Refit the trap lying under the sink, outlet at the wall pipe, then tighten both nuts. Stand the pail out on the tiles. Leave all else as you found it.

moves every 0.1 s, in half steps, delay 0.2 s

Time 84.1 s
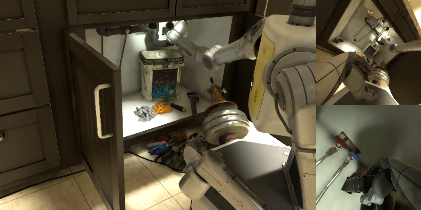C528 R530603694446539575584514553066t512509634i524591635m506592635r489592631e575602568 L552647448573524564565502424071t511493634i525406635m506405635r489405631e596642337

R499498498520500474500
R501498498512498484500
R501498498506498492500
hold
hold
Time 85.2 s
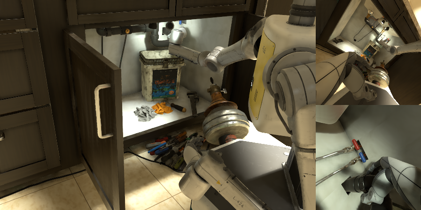C528 R530603694458538582582476553056t513514634i524587636m506587635r489587631e578604568 L552647448573524564565502424071t511493634i525406635m506405635r489405631e596642337

Rt500510498i500495499m500498499r500495500
Rt501520496i499489498m500496499
Rt502528493i499484497m500492498
Rt502526494
Rt502527494i499482497m500492499r500497500
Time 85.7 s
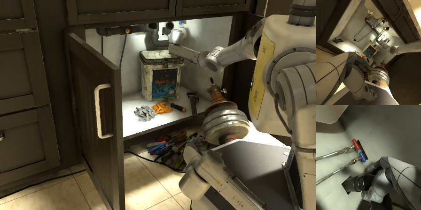C528 R530603694458538582582476552045t514521633i525583635m506582634r489579632e578604568 L552647448573524564565502424071t511493634i525406635m506405635r489405631e596642337

Rt502527494
R502494499497500505500t502527494
R502494499494500510500t502528493m500493498
R502494499490500517500t502528493
R502494501484500523500t502528493
R504494501478500533500t502528493
R504494501475500538500t502528493
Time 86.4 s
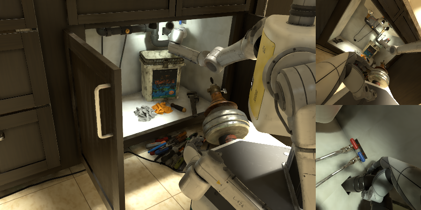C528 R530603694455538580584487553044t514520634i525582635m506581635r489577631e577604568 L552647448573524564565502424071t511493634i525406635m506405635r489405631e596642337

R504494501474500540500t502529493
R504496501474500540500t502529493
R504496501472500541500t502529493
R505496503472500541500t502529493e490478509
R505496503473500543500t502529493
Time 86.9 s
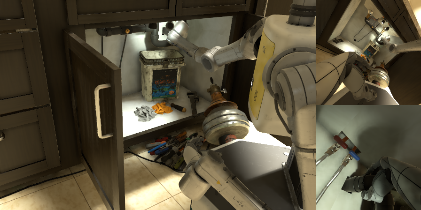C528 R530603694441537572581528552044t514520634i525581635m506580635r489577631e572602568 L552647448573524564565502424071t511493634i525406635m506405635r489405631e596642337

R507496502473500543500t502529493i498484497
R506496500472500541500t502529493r500496499
R504496501473500539500t502529493r500495499
R504496501477502536500t502529493i498485497m500495499
R504494501479502531500t503530492
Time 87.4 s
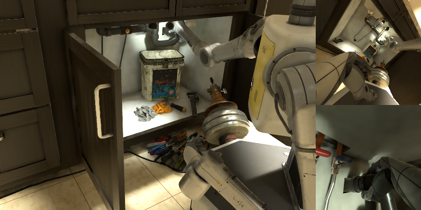C528 R530603694429530564564564542045t513519634i525581635m506580635r489578632e571598570 L552647448573524564565502424071t511493634i525406635m506405635r489405631e596642337

R504494501484500523500t503531492i497486497m500497499
R504492501486500518500t503531492r498494499
Rt503532492m500498500
Rt503532492m500499500
Rt504531492
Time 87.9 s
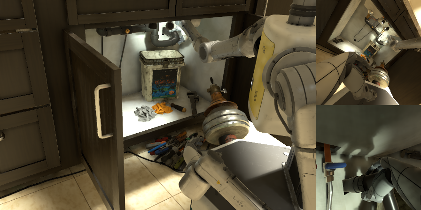C528 R530604694423523560549581532046t513517634i525581635m507578634r490581632e570594571 L552647448573524564565502424071t511493634i525406635m506405635r489405631e597642337

Rt504531492
Rt503524495i499489498r499495499
Rt501508499i500496500m500499500r500498500
Rt500499500i500501500m500501500r500501500
hold
Ri500501500m500501500r500501500
Rt500501500m500501500
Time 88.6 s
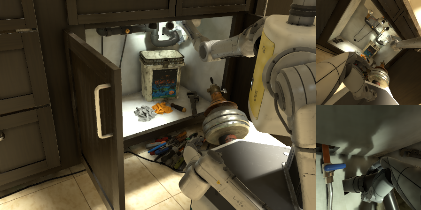C528 R530604694423522560548582531051t513514634i525583635m507580634r490583632e570593571 L552647448573524564565502424071t511493634i525406635m506405635r489405631e596642337

Rt500499500i500503500m500503500r500502500
Rt499496499i500507499m500508500r500506499
Rt499494499i500509500m500511500r499510499
Rt499494499i500508500m500510500r499512499
Rt500497500i500504500r499506500
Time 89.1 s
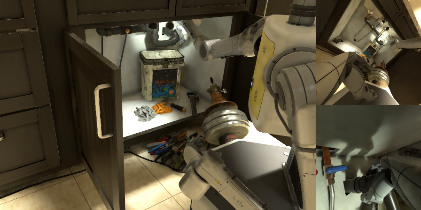C528 R531603694423522560547583530062t512511634i525590635m507588635r490590631e570593572 L552647448573524564565502424071t511493634i525406635m506405635r489405631e596642337

Rr499500500
hold
hold
R503496495502500499500t500501500
R508494485506500490500
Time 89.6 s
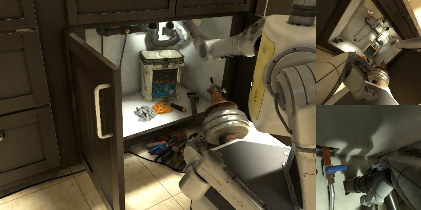C528 R531603694423522560547583530070t512507634i525594635m507594635r488595631e570593572 L552647448573524564565502424071t511493634i525406635m506405635r489405631e596642337

R515492473513500480500
R526488458522500469500m500500501
R533486445528500459500
R528488438530496452500e548576464
R522492438530492450500
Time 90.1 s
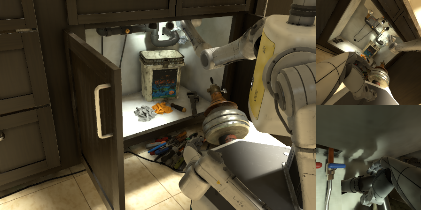C528 R535602688428528563561569539069t512508634i525594635m507594635r488595631e572602568 L552647448573524564565502424071t511493634i525406635m506405635r489405631e596642337

R511500443526486451500
R498508449524478452500
R485514454520472451500
R476518457516470452500
R472520460514468453500e552510500
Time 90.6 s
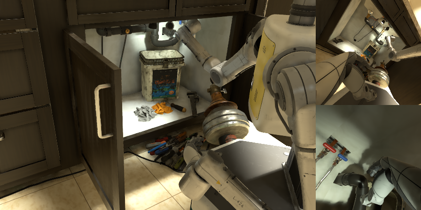C528 R538604672437546562576521562069t512508634i525594635m507594635r488594631e588620559 L552647448573524564565502424071t511493634i525406635m506405635r489405631e596642337

R472522460512468453500e555504503
R472520460511468451500
R470520461511466451500
R470520461512466453500
R470522461512468453500
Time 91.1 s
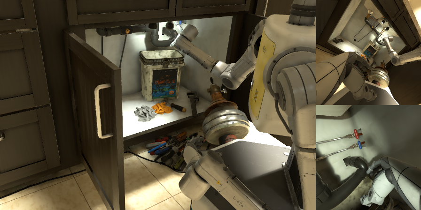C528 R531610662445565552559486580069t512508634i525594635m507594635r488594631e598621559 L552647448573524564565502424071t511493634i525406635m506405635r489405631e596642337

R470520459512468453500
R470522459512468453500e536478517
R470522459512468453500
R470522459512468453500
R470522459510468454500
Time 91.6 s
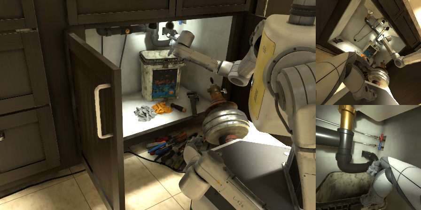C528 R524617651463580547521458588069t512508634i525594635m507594635r488594631e607618561 L552647448573524564565502424071t511493634i525406635m506405635r489405631e596642337

R473520462510470456500
R477516469509476464500
R483510476506482476500
R492504486503490487500
hold
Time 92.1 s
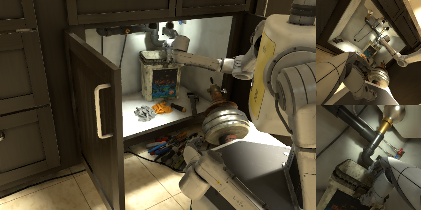C528 R517624641485586548478450584069t512508634i525594635m507594635r488594631e611611566 L552647448573524564565502424071t511493634i525406635m506405635r489405631e596642337

hold
R500496500
hold
hold
R500496500
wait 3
R497508505t501504501i500495501m500496500r500496500
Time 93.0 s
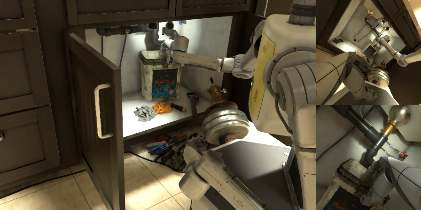C528 R516624641486587548476450583069t512508634i525594635m507594635r488594631e611611566 L552647448573524564565502424071t511493634i525406635m506405635r489405631e596642337

R495520512t501506501i500494501m500495500r500495500e492502500
R493536519t501505500m500495500r500495500e487504499
R490544525500502500500t501503500i500496500m500495500r500495500
R489548528t501503500i500495500m500495500r500495500
R489546526t501503500i500495500m500495500r500495500
R491538521t501504500i500494500m500495500r500495500
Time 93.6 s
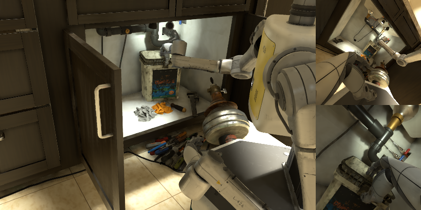C528 R514632646487587548477450584056t513514634i525587636m507587636r488588631e607613566 L552647448573524564565502424071t511493634i525406635m506405635r489405631e596642337

R494526514t501504500i500493500m500495500r500495500
R498512507t501504500i500493500m500495500r500495500
Rt501504500i500493500m500494500r500495500
Rt501504500i500493500m500495500r500495500
R502496499t501504500i500493500m500494500r500495500
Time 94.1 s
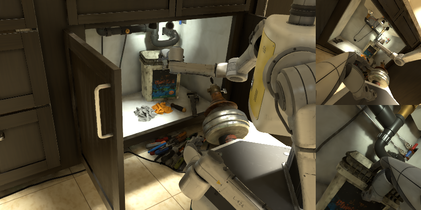C528 R512641650487587548477450584041t514520634i525577636m507579636r488580631e604615564 L552647448573524564565502424071t511493634i525406635m506405635r489405631e596642337

Rt501504500i500493499m500494500r500495500
Rt501505500i500493499m500494500r500495500
Rt501505500i500494500m500494500r500495500
Rt501505500i500495500m500494500r500495500
Rt500499500i499495500m500494500r500495500
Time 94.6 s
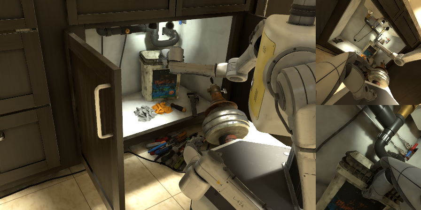C528 R513640650486587548477450584026t514525634i525567635m507570636r488572631e604615564 L552647448573524564565502424071t511493634i525406635m506405635r489405631e596642337

Rt500499500i499494500m500494500r500495500
Ri500495500m500494500r500495500
Ri500500499m500494500r500495500
Ri500500499m500494500r500495500
Rt502520495i498489496m500496497r500493500
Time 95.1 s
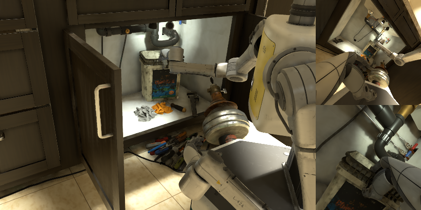C528 R513640650487587548477450584018t514525634i525560636m507560636r489564631e604614564 L552647448573524564565502424071t511493634i525406635m506405635r489405631e596642337

Rt504536487i496480492m499493495r500492500
Rt506547478i495474487m499489492
Rt506546478i497477488r500492496
Rt506546479i499477489r501491496
Rt505545479m499489494
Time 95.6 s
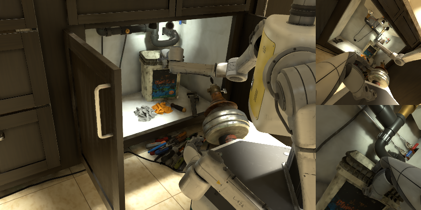C528 R513641650487587547477451584009t515530634i522555634m506556634r488557633e604614565 L552647448573524564565502424071t511493634i525406635m506405635r489405631e596642337

Rt505545478i496478489
Rt505546478m499490495r500492496
R499488498508500500500t505546478i496479489
R499478498510500499500t505546478
R499464498512500499500t505546478m499491494
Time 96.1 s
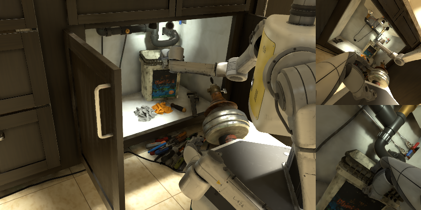C528 R513641650487588546477452585008t515529634i524554634m507555634r489556632e604614565 L552647448573524564565502424071t511493634i525406635m506405635r489405631e596642337

R499452496512500499500t505546478
R501452483t505547478i496480490m499491495r500491496e510490507
R505456465508498498500t505546478r500490495
R510468445505496496500t505546478
R510474431501494496500t505546478i495481490
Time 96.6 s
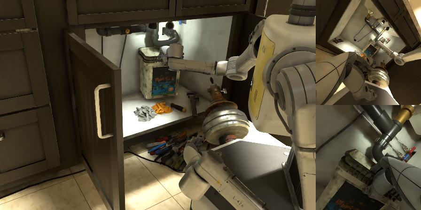C528 R513634648488586549476450583009t515529634i524553634m506555634r489556632e606612566 L552647448573524564565502424071t511493634i525406635m506405635r489405631e596642337

R510480423501494498500t505547478i495482490m500492495
R507478419501494498500t505546478e528510488
R504478416501492498500t505547478e525508491
R498472418504490499500t505546478r500489494e518508491
R492470417506488500500t504546478e514510490
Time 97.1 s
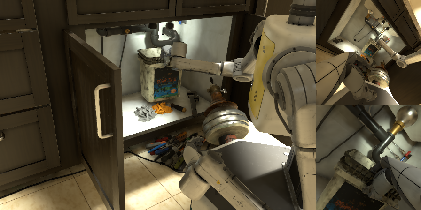C528 R514631631488588546471453583009t515529634i524553634m506555635r489557632e612614564 L552647448573524564565501424071t511493634i525406635m506405635r489405631e596642337

R484466419507486502500t504547478e508508492
R479466423507482504500t504546478e505508495
R475464426509482504500t504546478e501506496
R472462429512482505500t504546478e497504497
R471462433510482507500t504546478m500492495e495504497
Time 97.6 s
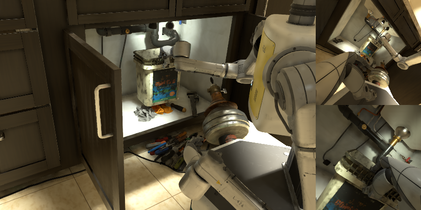C528 R511625611483588544461453579009t515529634i524554634m506555634r488557632e615616562 L552647448573524564565502424071t511493634i525406635m506405635r489405631e596642337

R477468446508484506500t504546478e495504497
R483476461507488504500t504546478e497504497
R492482479t504546478i496482491e499502498
Rt504547478r501487493e502502499
Rt504547478
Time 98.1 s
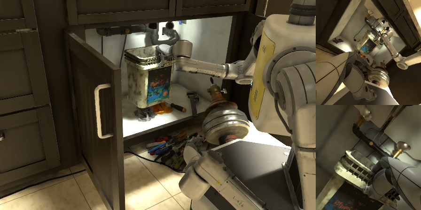C528 R504619595474586543451450571009t515528634i524553634m507555635r488558633e613617562 L552647448573524564565502424071t511493634i525406635m506405635r489405631e596642337

R501490498509500504500t503546478m499493496
R501490498510500506500t503546478i496481490r501491495
Rt503546478
Rt503546478i496482491r500489494
R501490498509500502500t503546478
